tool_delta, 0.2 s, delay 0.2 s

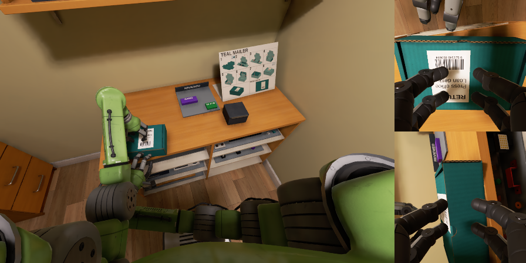R -241 642 278, 11 34 94, -4 94 -34, 29, tips 18 -23 147, 18 22 147, -18 22 147, -18 -25 147. L -280 576 367, -1 100 8, -99 0 -11, 31, tips 18 24 147, 18 -23 147, -18 -23 147, -18 23 147. Base. Camera 1470, 0 82 57, 100 0 0

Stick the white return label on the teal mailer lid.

R520494473500501500501t500500500i500501500m500501500r500502499 L504586468500494500499t500500500i500501500m500500500r500500500 B500500500
